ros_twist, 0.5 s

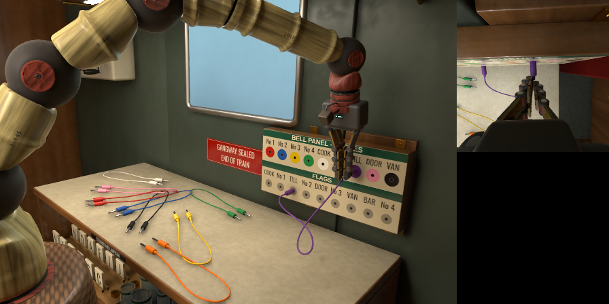R 780 -89 222, 18 8 -98, 34 -94 -1, 3. Base. Camera 157 -710 486, 43 87 -25, 90 -44 1

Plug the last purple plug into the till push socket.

twist: {linear: {x: -0.019, y: -0.008, z: -0.002}, angular: {x: 0.00, y: 0.00, z: 0.00}}
gripper: {position: 0.000}
cmd_vel: {linear: {x: 0.000, y: 0.000}, angular: {z: 0.000}}
